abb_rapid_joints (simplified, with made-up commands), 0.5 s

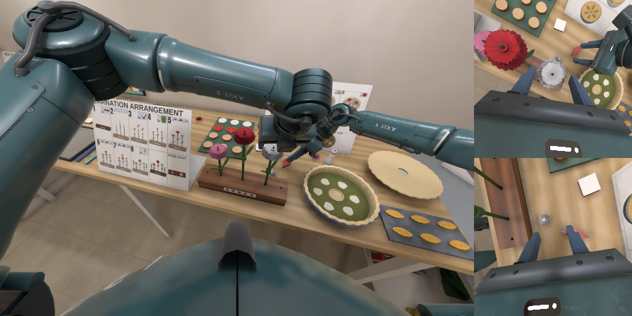R joints 81 49 -94 83 -71 58 -50, 547 -203 107, 13 48 -87, 97 -26 0, 52. L joints 109 -3 -99 96 -102 83 100, 439 -103 246, 50 0 -86, 0 -100 0, 66. Torso joints 454. Base. Head 0 46. Camera 110 0 534, 70 0 -72, 0 -100 0
T_ROB_R: MoveAbsJ [81.4,49.3,-93.8,82.6,-71.3,57.8,-49.7], v10, fine, tool0;
T_ROB_R: g_MoveTo 51.8;
T_ROB_L: MoveAbsJ [109.0,-2.8,-98.6,95.7,-102.0,83.0,100.1], v10, fine, tool0;
T_ROB_L: g_MoveTo 66.1;
Set_torso [454.5];
Set_base [0.0,0.0,0.0];
Set_head [0.1,45.9];

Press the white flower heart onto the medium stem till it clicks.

T_ROB_R: MoveAbsJ [77.5,47.5,-96.0,86.5,-76.0,51.2,-45.1], v150, fine, tool0;
T_ROB_L: MoveAbsJ [113.2,13.4,-92.9,105.8,-97.4,83.5,86.2], v200, fine, tool0;
T_ROB_L: g_MoveTo 60.0;
Set_base [0.1,0.2,0.0];
